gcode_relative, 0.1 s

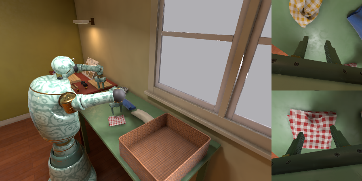R 462 -155 74, 5 -2 -100, 98 -17 5, 67. L 495 222 175, 0 1 -100, 58 -81 -1, 42. Base. Camera -78 -1149 819, 55 72 -43, 80 -61 0

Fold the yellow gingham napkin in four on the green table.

T1 G91 G1 X-0.9 Y1.2 Z1.9 A1.0 B-0.1 C0.0 S67.0
T2 G91 G1 X2.3 Y1.3 Z-0.3 A-0.3 B0.2 C-1.0 S42.4
